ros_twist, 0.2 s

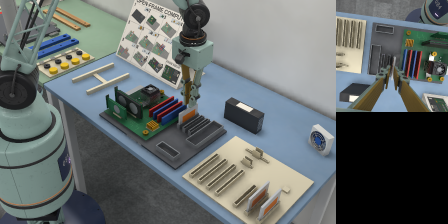R 603 106 905, 0 0 -100, -71 71 0, 13. Base. Camera 521 -1058 1744, 0 79 -61, 100 0 1

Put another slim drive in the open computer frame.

twist: {linear: {x: 0.063, y: -0.135, z: 0.046}, angular: {x: 0.00, y: -0.02, z: 0.00}}
gripper: {position: 0.019}
cmd_vel: {linear: {x: 0.000, y: 0.000}, angular: {z: 0.00}}
